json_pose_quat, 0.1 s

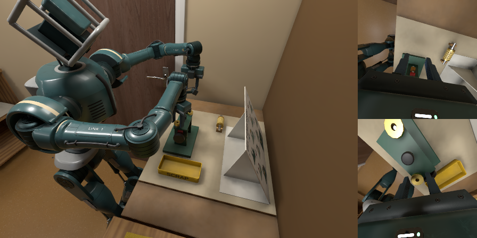R 406 79 174, -1 1 -100, 84 -55 -1, 41. L 438 319 218, 0 0 -100, 100 -8 0, 42. Base. Camera 512 -564 715, -12 77 -63, 99 17 2
{"right": {"position": [0.406, 0.079, 0.174], "rotation": [0.004, -0.879, -0.477, 0.001], "gripper": 0.041}, "left": {"position": [0.438, 0.319, 0.218], "rotation": [0.000, -0.735, -0.678, 0.000], "gripper": 0.042}, "base": [0.000, 0.000, 0.000]}

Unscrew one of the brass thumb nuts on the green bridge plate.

{"right": {"rotation": [0.004, -0.974, -0.229, 0.000]}}
